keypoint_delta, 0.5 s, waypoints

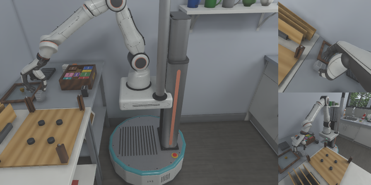R -607 576 922, 0 100 0, -100 0 1, 44, tips 21 34 176, 34 99 178, 9 100 178, -14 57 94, -30 55 85. Base. Camera 1441, -1 55 83, 100 1 0

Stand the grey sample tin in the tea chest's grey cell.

R499521500482500501519500501t500507500i500492499m500491500r500501500l500500500 B500500500
